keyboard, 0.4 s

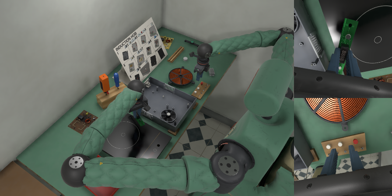R 333 1183 1220, 0 100 0, 56 0 83, 27. L -50 1168 910, 0 100 0, -88 0 -47, 15. Base. Camera 1289, 0 75 66, 100 0 0

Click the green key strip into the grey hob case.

R> d24 f36 w20 L> d106 r6 w29 e30 x15
